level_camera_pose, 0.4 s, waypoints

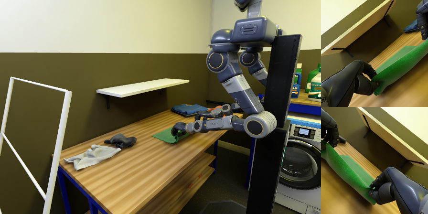R 259 476 1178, -43 87 24, -76 -49 42, 4, tips 16 33 125, 21 53 126, 1 51 128, -13 48 122, -28 49 110. L 102 482 1012, -29 87 39, 53 49 -70, 3, tips 19 -42 123, 22 -64 124, 9 -56 129, -13 -54 122, -28 -56 109. Base. Camera 1354, -1 28 96, 100 3 0
R565619545457587524424451542004t500500500i500500500m500500500r500500500l500500500 L526621503471587539553549430003t500500500i500500500m500500500r500500500l500500500 B500500500

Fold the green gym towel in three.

R572627538465591520420459544000t503534485i498480491m504486492r500500499 L532627497476591532555541427000t500474487i499508497m496518491l500499500
